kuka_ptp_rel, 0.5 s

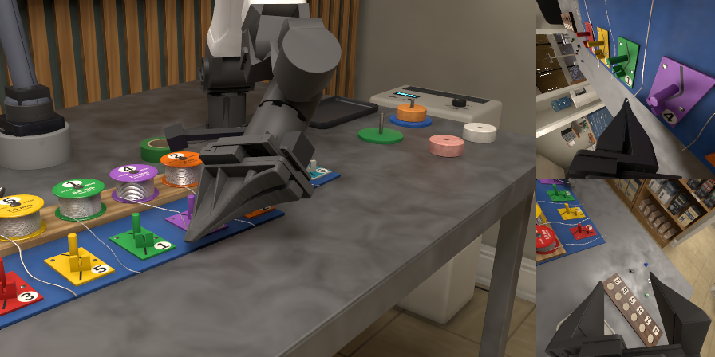R joints -52 -5 133 51 37 51, 308 -363 115, 64 48 -60, 77 -38 51, 75. L joints 28 20 125 -12 57 44, 377 -5 24, 28 -77 -58, 11 62 -78, 0. Camera 833 -338 300, -68 64 -36, 68 73 1

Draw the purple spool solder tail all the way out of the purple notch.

L: PTP_REL {A1 0.00, A2 0.39, A3 0.08, A4 -0.55, A5 0.43, A6 0.28}
L: GRIP(15.4)
